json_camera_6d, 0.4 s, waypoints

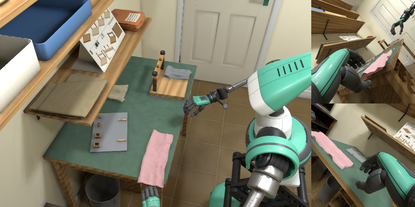R 196 61 1701, -56 72 42, -77 -27 -57, 29, tips 15 25 124, 21 69 125, 4 69 125, -12 70 122, -27 71 109. L -11 432 1385, -11 -13 99, 6 99 14, 49, tips 15 -15 124, 21 -79 125, 4 -79 125, -12 -80 121, -28 -82 109. Base. Camera 1286, 0 -74 -67
{"right": {"position": [0.196, 0.061, 1.701], "rotation": [0.302, 0.641, -0.706, -0.775, -0.267, -0.573], "gripper": 0.029, "thumb": [0.015, 0.025, 0.124], "index": [0.021, 0.069, 0.125], "middle": [0.004, 0.069, 0.125], "ring": [-0.012, 0.070, 0.122], "little": [-0.027, 0.071, 0.109]}, "left": {"position": [-0.011, 0.432, 1.385], "rotation": [0.993, -0.075, 0.096, 0.061, 0.988, 0.140], "gripper": 0.049, "thumb": [0.015, -0.015, 0.124], "index": [0.021, -0.079, 0.125], "middle": [0.004, -0.079, 0.125], "ring": [-0.012, -0.080, 0.121], "little": [-0.028, -0.082, 0.109]}, "base": [0.000, 0.000, 0.000]}

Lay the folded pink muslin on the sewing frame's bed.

{"right": {"position": [0.196, 0.061, 1.702], "rotation": [0.302, 0.641, -0.706, -0.775, -0.266, -0.574], "gripper": 0.029, "thumb": [0.015, 0.024, 0.124], "index": [0.021, 0.069, 0.125], "middle": [0.004, 0.070, 0.125], "ring": [-0.012, 0.070, 0.122], "little": [-0.027, 0.071, 0.109]}, "left": {"position": [-0.011, 0.432, 1.385], "rotation": [0.993, -0.075, 0.096, 0.061, 0.988, 0.140], "gripper": 0.049, "thumb": [0.015, -0.015, 0.124], "index": [0.021, -0.079, 0.125], "middle": [0.004, -0.079, 0.125], "ring": [-0.012, -0.079, 0.121], "little": [-0.028, -0.081, 0.109]}, "base": [0.045, 0.000, 0.000]}
